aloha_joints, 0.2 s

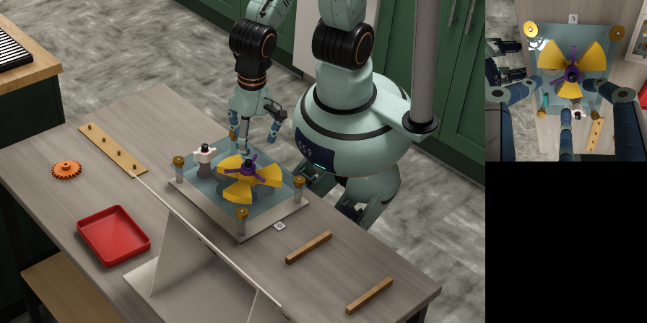R joints -14 -3 123 -4 50 44, 328 80 160, -1 -1 -100, 89 -46 0, 63, tips 0 -47 147, 31 18 147, -31 18 147. Torso joints 165. Base. Camera 1171 1030 1115, -51 -59 -63, -77 64 2
[-0.244, -0.045, 2.139, -0.067, 0.871, 0.761, 0.44, 0.000, -0.047, 0.147, 0.031, 0.018, 0.147, -0.031, 0.018, 0.147, 0.165, 0.000, 0.000, 0.000]

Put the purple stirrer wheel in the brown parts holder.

[-0.251, -0.041, 2.146, -0.055, 0.858, 0.802, 0.36, 0.000, -0.035, 0.147, 0.028, 0.016, 0.147, -0.028, 0.016, 0.147, 0.165, 0.000, 0.000, 0.000]
